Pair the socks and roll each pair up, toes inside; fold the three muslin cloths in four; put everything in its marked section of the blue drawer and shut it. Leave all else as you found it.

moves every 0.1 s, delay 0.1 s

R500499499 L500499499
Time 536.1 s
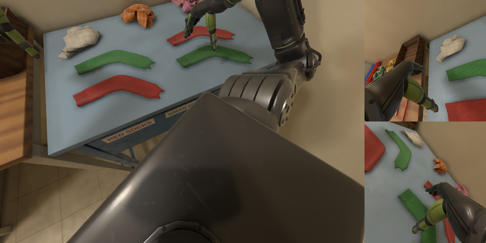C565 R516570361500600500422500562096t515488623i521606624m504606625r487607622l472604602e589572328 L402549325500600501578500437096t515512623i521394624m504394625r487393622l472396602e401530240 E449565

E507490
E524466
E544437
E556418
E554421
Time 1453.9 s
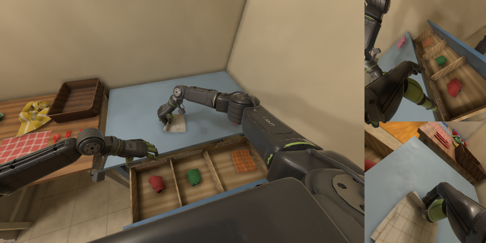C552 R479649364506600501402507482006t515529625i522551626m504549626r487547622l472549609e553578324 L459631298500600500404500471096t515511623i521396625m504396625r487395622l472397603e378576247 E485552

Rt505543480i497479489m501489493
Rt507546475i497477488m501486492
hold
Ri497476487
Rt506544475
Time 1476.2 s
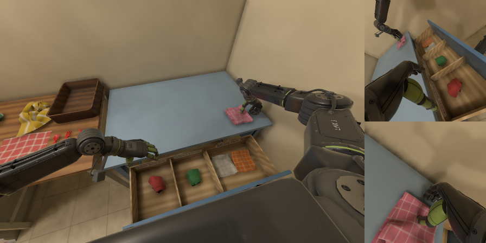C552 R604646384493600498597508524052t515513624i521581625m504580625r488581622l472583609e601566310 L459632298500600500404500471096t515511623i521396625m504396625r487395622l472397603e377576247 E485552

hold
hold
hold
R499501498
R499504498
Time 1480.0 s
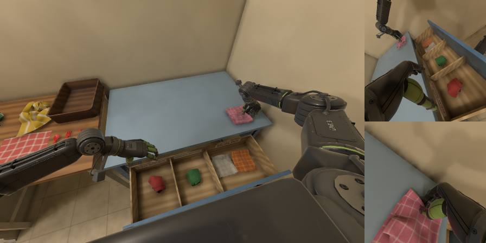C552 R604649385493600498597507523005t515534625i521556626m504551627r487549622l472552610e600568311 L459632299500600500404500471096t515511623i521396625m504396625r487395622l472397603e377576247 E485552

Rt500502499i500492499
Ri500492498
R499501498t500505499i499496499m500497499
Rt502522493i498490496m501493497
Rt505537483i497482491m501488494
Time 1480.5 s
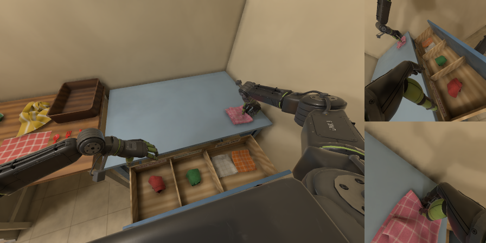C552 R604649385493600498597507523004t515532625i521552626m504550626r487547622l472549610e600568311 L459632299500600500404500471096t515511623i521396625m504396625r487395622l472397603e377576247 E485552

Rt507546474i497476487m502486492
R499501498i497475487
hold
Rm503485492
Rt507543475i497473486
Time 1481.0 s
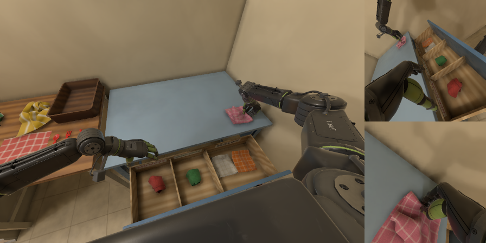C552 R603649385493600498597507523000t515538624i522553626m503549626r487547622l472549610e600568311 L459632299500600500404500471096t515511623i521396625m504396625r487395622l472397603e377576247 E485552

hold
hold
Ri497472486
hold
R499502499
hold
R499501498
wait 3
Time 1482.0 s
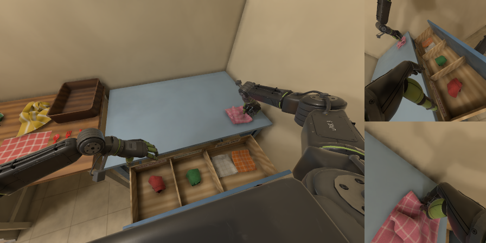C552 R603649385493600498597507523000t516540624i522554627m504550627r487547622l472549610e600568311 L459632299500600500404500471096t515511623i521396625m504396625r487395622l472397603e377576247 E485552

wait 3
R499502499
hold
hold
R499501498
hold
Rt505540476
hold
hold
R499499499
hold
R499497498
R498494498
R498491498500499500500
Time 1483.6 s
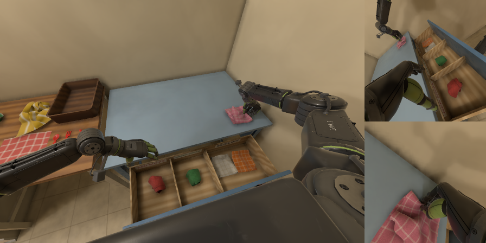C552 R603649384493600498597507523000t516540624i522554627m504550627r487547622l472549610e600568311 L459632298500600500404500471096t515511623i521396625m504396625r487395622l472397603e377576247 E485552

R498488498
R498487499
R497487499500499501500
R498487498
R498488498500499500500
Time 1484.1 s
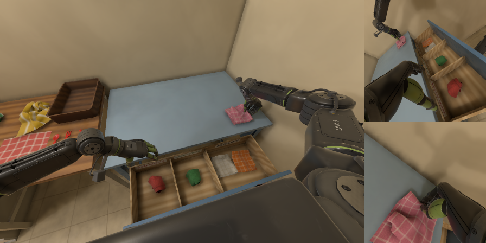C552 R602643384492600498597508525000t517541623i522554627m504550627r487547622l472549610e602565310 L459632298500600500404500471096t515511623i521396625m504396625r487395622l472397603e377576247 E485552

R498490498500499500500
R498492498
R499493499
R499495499
hold
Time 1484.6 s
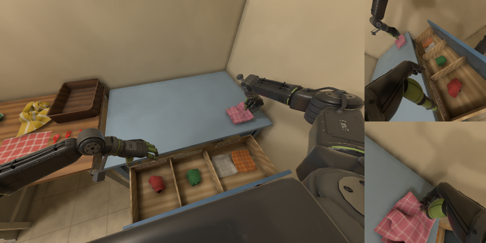C552 R601639384492600497596508526000t517541623i522554627m504550627r487547622l472549610e604564309 L459632298500600500404500471096t515511623i521396625m504396625r487395622l472397603e377576247 E485552

hold
hold
R498496499
R497494498500499500500
R496490497500498500500
R495486497501498500500
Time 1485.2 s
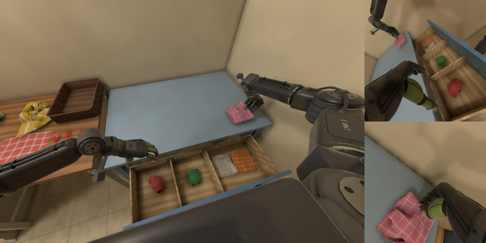C552 R601638383492600497596509527000t517541623i522554627m504550627r487547622l472549610e604563308 L459632298500600500404500471096t515511623i521396625m504396625r487395622l472397603e377576247 E485552

R493482497501497501500
R492480496500496501500
R491477495499496501500
R489476494499495501500
R489476493500493501500
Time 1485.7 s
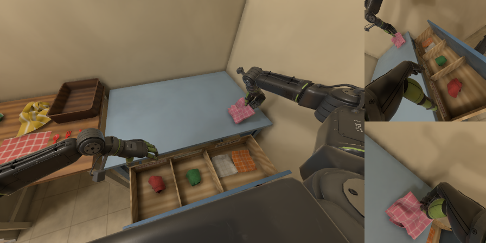C552 R597628382490599497594510533000t517541623i522554627m504550627r487547622l472549610e607560306 L459632298500600500404500471096t515511623i521396625m504396625r487395622l472397603e377576247 E485552

R489477493500491501500
R489478493499490502500e506490495
R489479492498489502500e507490493
R489482491498488502500e506493494
R489484490498487503500
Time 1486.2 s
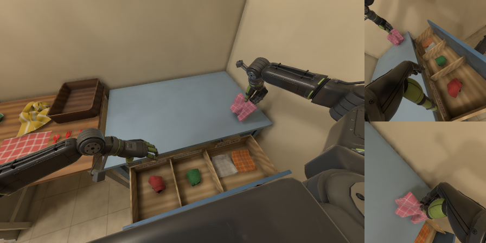C552 R591616378489599493586513550000t517541623i522554627m504550627r487547622l472549610e611555303 L459632298500600500404500471096t515511623i521396625m504396625r487395622l472397603e377576247 E485552

R489485489499487503500
R490487488499487502500
R490489487498487502500
R490491486497487503500
R491493486498488503500
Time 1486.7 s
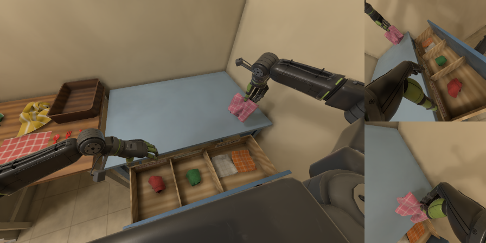C552 R585610372487598487570519568000t517541623i522554627m504550627r487547622l472549610e616553297 L459632298500600500404500471096t515511623i521396625m504396625r487395622l472397603e377576247 E485552

R492495487498489502500
R494497489498491501500
R495497491499493501500
R496497494499495501500
R497498496499497501500
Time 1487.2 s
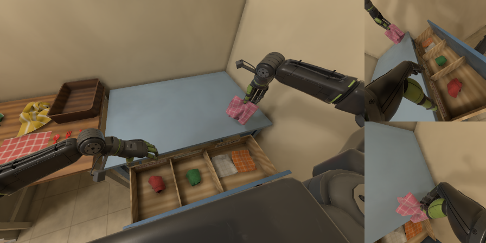C552 R582609366486597481557523579000t517541623i522554627m504549627r487547622l472549610e619552293 L459632299500600500404500471096t515511623i521396625m504396625r487395622l472397603e377576247 E485552

hold
hold
hold
hold
hold
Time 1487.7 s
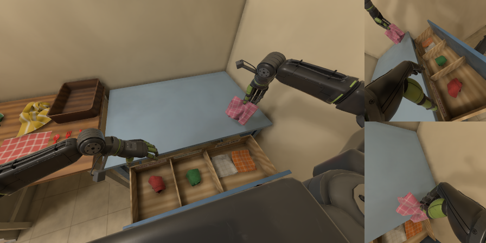C552 R581609366486597480555524580000t517541623i522554627m504549627r487547622l472549610e619552293 L459632299500600500404500471096t515511623i521396625m504396625r487395622l472397603e377576247 E485552

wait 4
R499498496500499500500
R498499494500498500500
R498499491499496500500
R497499488499494500500
R496500485498493501500
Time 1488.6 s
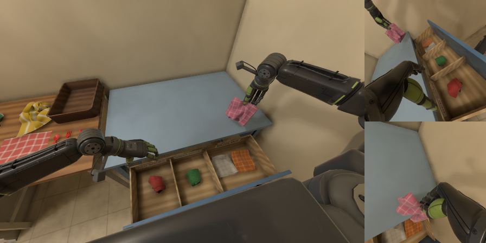C552 R581609363487597479552525582000t517541623i522554627m504549627r487547622l472549610e620552291 L459632299500600500404500471096t515511623i521396625m504396625r487395622l472397603e377576247 E485552

R495500482497492501500
R495500479497490501500
R494501475497488502500
R494503473497488502500
R493504472496488501500m501485491
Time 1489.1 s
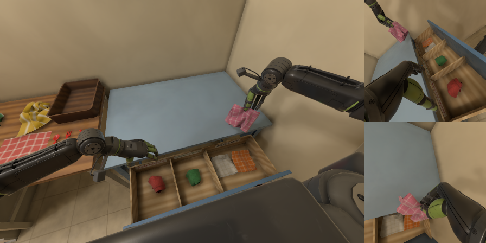C552 R579610354489595472537530588000t517542623i522554627m504549627r487547622l472549610e623552285 L459632299500600500404500471096t515511623i521396625m504396625r487395622l472397603e377576247 E485552

R493506472496488501500
R493508472497488501500
R494510473497488501500
R494511472497488501500
R494513472497489501500
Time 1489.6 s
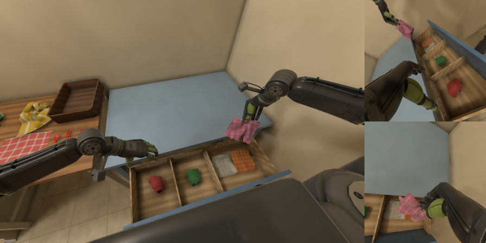C552 R576614339495593465516536592000t517542623i522554627m504549627r487547622l472549610e627552278 L459632299500600500404500471096t515511623i521396625m504396625r487395622l472397603e377576247 E485552

R494515473498490500500
R494516475499490500500
R495518475498491501500
R495519475499492501500
R496520476500492500500
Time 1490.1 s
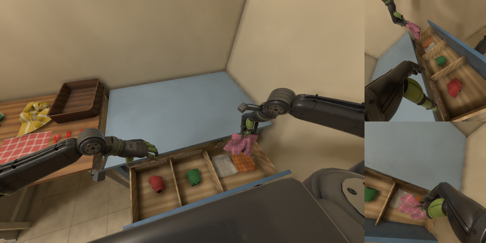C552 R573623325501592460497540592000t517542623i522554627m504549627r487547622l472549610e629551272 L459632299500600500404500471096t515511623i521396625m504396625r487395622l472397603e377576247 E485552

R497521477500492500500
R497523478501493500500
R497523479502494500500
R498523480502495501500
R499524480502495501500e501502497
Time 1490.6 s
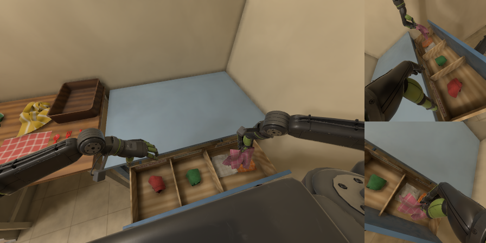C552 R572636313507592462485539591000t517542623i522554627m504549626r487547622l472549610e630551269 L459632299500600500404500471096t515511623i521396625m504396625r487395622l472397603e377576247 E485552

R500525480502496501500e501503498
R501523482503497501500e500503498
R502522483504497501500
R502520485504498500500
R502518487503498500500
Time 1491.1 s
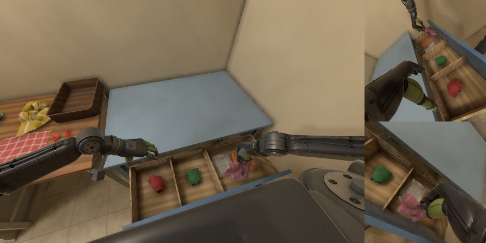C552 R572649304508594467477534591000t517542623i522554627m504549626r487547622l472549610e630551268 L459631299500600499404500471096t515511623i521396625m504396625r487395622l472397603e377576248 E485552

R502515490502499501500
R501511492502500501500
R500507494502500500500
R500504496
R500501498501500500500
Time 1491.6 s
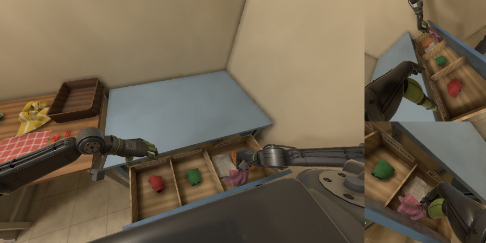C552 R573657299508595471475530592000t517542623i522554627m504549626r487547622l472549610e629553270 L459631299500600500404500471096t515511623i521396625m504396625r487395622l472397603e377576248 E485552

hold
R500499499
hold
hold
hold
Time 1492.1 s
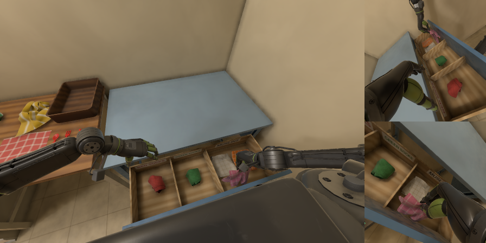C552 R573657299508596472475529592000t517542623i522554627m504549626r487547622l472549610e629553270 L459631299500600500404500471096t515511623i521396625m504396625r487395622l472397603e377576248 E485552

hold
R499500500
hold
R500499499
hold
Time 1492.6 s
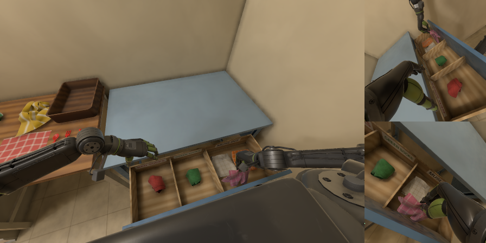C552 R573658299508596472475529592000t517542623i522554627m504549626r487547622l472549610e629553270 L459631299500600500404500471096t515511623i521396625m504396625r487395622l472397603e377576248 E485552

hold
hold
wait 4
R499501499
R499503499
R499505499501500500500
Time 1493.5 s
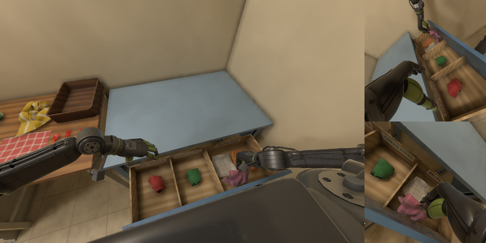C552 R573658299508596472475529592000t517542623i522554627m504549626r487547622l472549610e629553270 L459631299500600500404500471096t515511623i521396625m504396625r487395622l472397603e377576248 E485552

R499507500
R499510502501500501500
R498512504501500501500
R497514506502500500500
R497515508502500500500
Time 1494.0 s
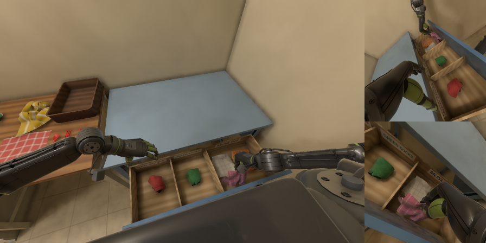C552 R573663300507596473475528593000t517542623i522554627m504549626r487547622l472549610e628556274 L459631299500600500404500471096t515511623i521396625m504396625r487395622l472397603e377576248 E485552

R497514510502500501500
R496513511502500501500
R496513512502500500500
R496513513
R495513514501500500500
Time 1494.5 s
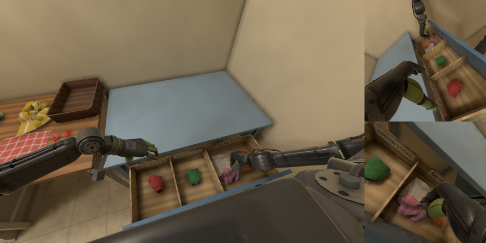C552 R571671306506597476474525593000t517542623i522554627m504549626r487547622l472549610e625563281 L459631299500600500404500471096t515511623i521396625m504396625r487395622l472397603e377576247 E485552

R495512514
R496512514501500500500
R496512514502500500500
R495511514
R495511515
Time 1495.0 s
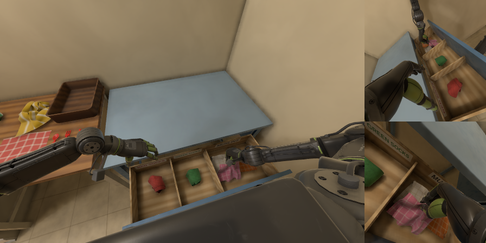C552 R569679314506597478474523594000t517542623i522554627m504549626r487547622l472549610e620569287 L459631299500600500404500471096t515511623i521396625m504396625r487395622l472397603e377576247 E485552

R495511515501500500500
R496510515e490507512
R496509513501500501500e491506511
R496507512
R497506509501500500500
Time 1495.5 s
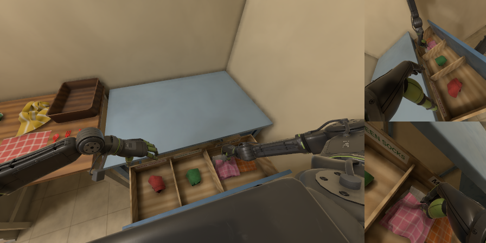C552 R567685323505598479474522594000t517542623i522554627m504549626r487547622l472549610e615574293 L459631299500600500404500471096t515511623i521396625m504396625r487395622l472397603e377576247 E485552

R497504508
R498503505
R499501503
hold
R499499500
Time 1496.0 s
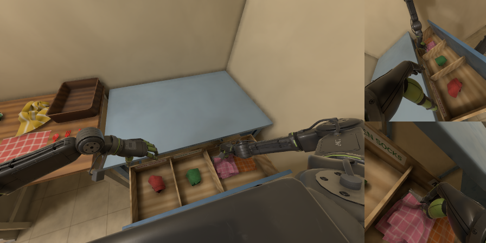C552 R566688327505598480474521594000t517542623i522554627m504549626r487547622l472549610e613576295 L459631299500600500404500471096t515511623i521396625m504396625r487395622l472397603e377576247 E485552

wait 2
R500500499t504537478
Rt502525487i498482492m501495495r499506500l499506501
R499500500t499500498i499502498m500513500r500514501l498514501
R499501500t498481501i498516499m500520499r499522500l499521500
Rt498477502i496519499r500516500l501519499
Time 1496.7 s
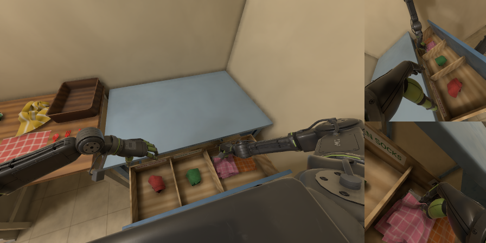C552 R565688327505598480474521594000t516542622i525556626m504556626r487556623l471558611e612576295 L459631299500600500404500471096t515511623i521396625m504396625r487395622l472397603e377576247 E485552

Rt499479502i497517499m500514499r501509499l501511499
Rt500492501i499507500m500506500r501506499l501505499
Rt500499500i499501500
Rr500503500
Rl500501500
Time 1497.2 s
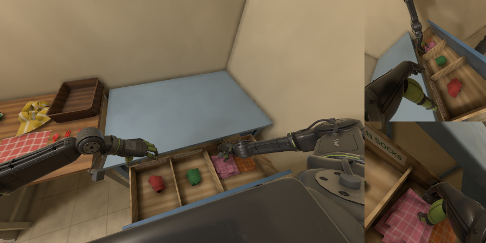C552 R565689327505598480474521594037t515521625i521573625m504572625r488572621l472574609e612576295 L459631299500600500404500471096t515511623i521396625m504396625r487395622l472397603e377576247 E485552

hold
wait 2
R500494499
R500490498
R500488498
R500489498
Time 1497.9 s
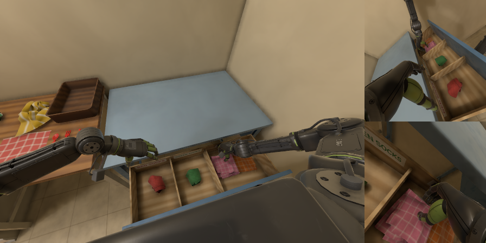C552 R565686327505598480474521594036t515521624i521572625m504572625r488573622l472575609e613575295 L459631299500600500404500471096t515511623i521396625m504396625r487395622l472397603e377576247 E485552

R500489498
R500489499
R500489499
R500489498
R500493498
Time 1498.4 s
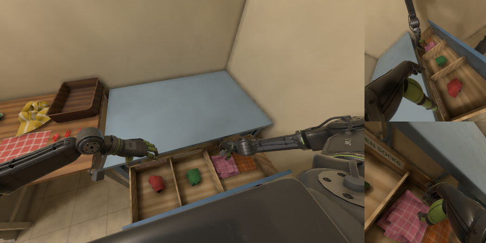C552 R566681326505598480474521594036t515521624i521572625m504572625r488573622l472575609e616572293 L459631299500600500404500471096t515511623i521396625m504396625r487395622l472397603e377576247 E485552

hold
R500499499
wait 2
R499496498501500500500
R499493496503500500500
R499489492504500501500
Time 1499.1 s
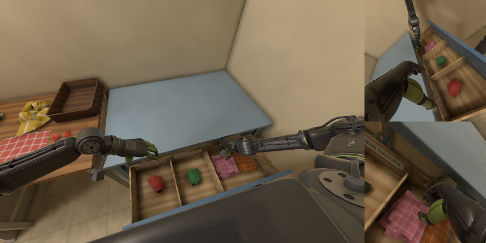C552 R566679326505598481474520595036t515521624i521572625m504572625r488573622l472575609e617570292 L459631299500600500404500471096t515511623i521396625m504396625r487395622l472397603e377576247 E485552

R499484489505500502500
R499480486507500502500
R497477483509500502500
R495474481511501503500
R494472479512501503500
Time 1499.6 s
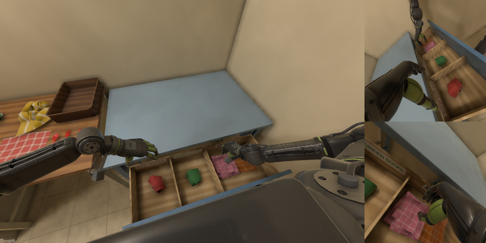C552 R564669320502600494473506596036t515521624i521572625m504572625r488573622l472575609e622567285 L459631299500600500404500471096t515511623i521396625m504396625r487395622l472397603e377576247 E485552

R492472478513500504500
R491474478513500504500
R489476478514500504500
R488479478514500504500
R488482476514500504500
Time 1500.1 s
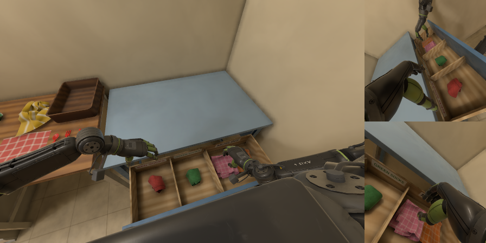C552 R559655309495598519474480595036t515521624i521572625m504572625r488573622l472575609e626563278 L459631299500600500404500471096t515511623i521396625m504396625r487395622l472397603e377576248 E485552

R488485476514500504500e494516505
R487488475514500504500e492523506
R487490475514500504500e490529504
R487494473514501503500
R487495473514501503500
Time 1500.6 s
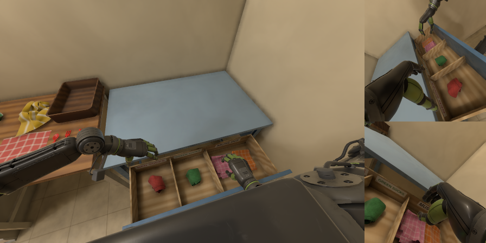C552 R552647296487587547477452584036t515521624i521572625m504572625r488573622l472575609e622577279 L459631299500600500404500471096t515511623i521396625m504396625r487395622l472397603e377576248 E485552

R488496475512500503500
R489497478511500503500e490529489
R491498482509500502500e492523486
R494498485507500501500e493518488
R496498490505500501500e496512491
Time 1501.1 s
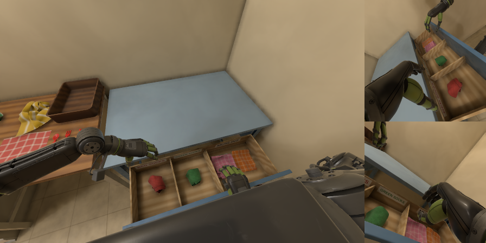C552 R547646286484577562480436574036t515521624i521572625m504572625r488573622l472575609e617590275 L459631299500600500404500471096t515511623i521396625m504396625r487395622l472397603e377576248 E485552

R497499494503500501500e499507492
R498499497
hold
R500500499500500500500
hold
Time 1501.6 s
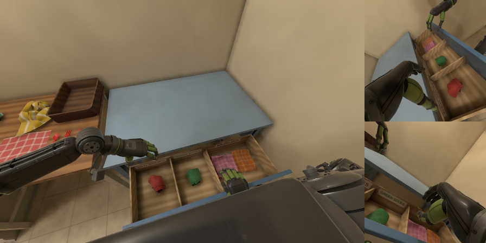C552 R545645284483574565480433572036t515521624i521572625m504572625r488573622l472575609e616594272 L459631299500600500404500471096t515511623i521396625m504396625r487395622l472397603e377576248 E485552

B499500500
B491500500
B477500500
L501498496501500500500 B463500500
B455501500
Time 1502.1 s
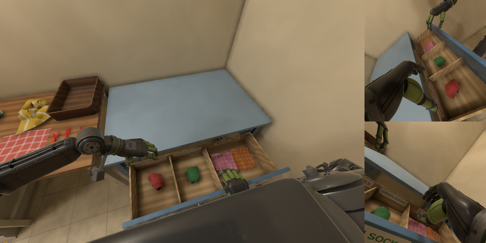C553 R546645283483575564480434572036t515521624i521572625m504572625r488573622l472575609e616593271 L459631297500600499404500471096t515511623i521396625m504396625r487395622l472397603e377575247 E485552

B453501500
R499499500 B461500500
B476500500
hold
hold
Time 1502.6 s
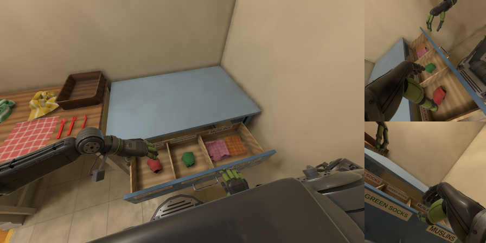C552 R545645286482574565481432571036t515521624i521572625m504572625r488573622l472575609e615594276 L458630300500600501404500471096t515511623i521396625m504396625r487395622l472397603e376576251 E485552

hold
hold
hold
hold
hold
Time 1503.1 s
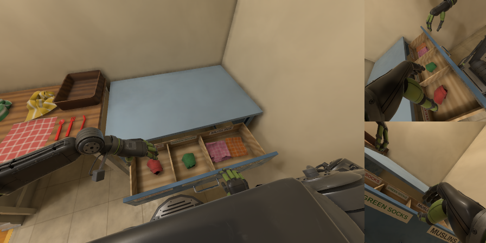C552 R545645284483574565481433572036t515521624i521572625m504572625r488573622l472575609e616594272 L459631299500600500404500471096t515511623i521396625m504396625r487395622l472397603e377576248 E485552

hold
hold
hold
R499502499
R498505498e499504495
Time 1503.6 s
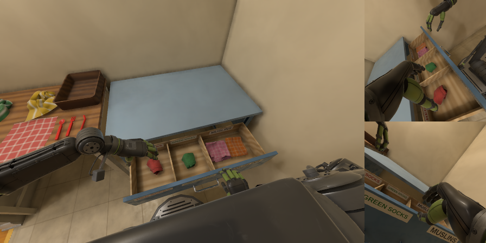C552 R545645284483574565480433572036t515521624i521572625m504572625r488573622l472575609e616594272 L459631299500600500404500471096t515511623i521396625m504396625r487395622l472397603e377576247 E485552

R496510497501500500500e498508491
R494514497
R492519497502500501500
R490523497502500501500
R488528497e486520489
